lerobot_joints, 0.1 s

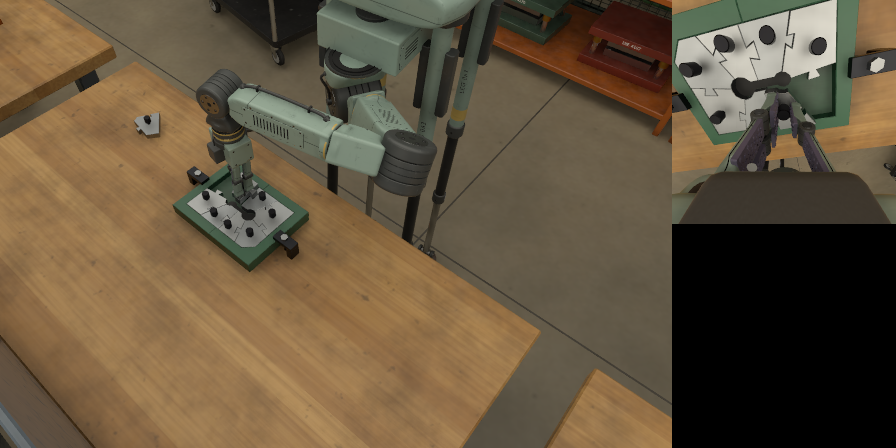R joints -53 109 68 134 -118 -92 -66, 522 -105 67, 1 1 -100, -32 -95 -2, 14. Torso joints 617. Base. Camera 1048 508 963, -49 -34 -80, -56 83 0
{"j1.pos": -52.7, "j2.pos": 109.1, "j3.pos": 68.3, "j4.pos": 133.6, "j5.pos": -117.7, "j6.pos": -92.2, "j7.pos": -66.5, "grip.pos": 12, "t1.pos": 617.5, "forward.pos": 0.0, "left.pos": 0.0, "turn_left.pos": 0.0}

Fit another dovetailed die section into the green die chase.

{"j1.pos": -52.2, "j2.pos": 107.8, "j3.pos": 68.2, "j4.pos": 133.7, "j5.pos": -117.0, "j6.pos": -93.2, "j7.pos": -67.0, "grip.pos": 0, "t1.pos": 617.6, "forward.pos": 0.0, "left.pos": 0.0, "turn_left.pos": 0.0}
